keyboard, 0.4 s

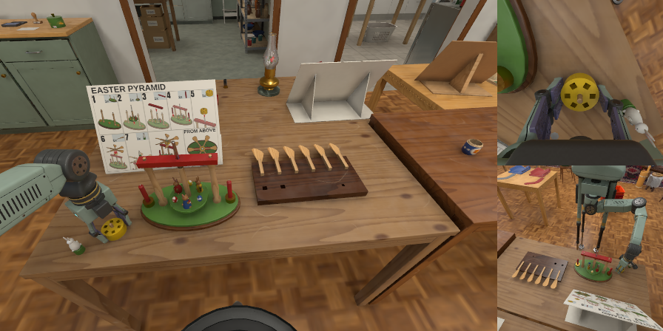R -383 571 338, 0 100 0, -49 0 -87, 57. Base. Camera 591, 0 69 72, 100 0 0

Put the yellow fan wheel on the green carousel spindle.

> d3 r46 w7 e4 x9
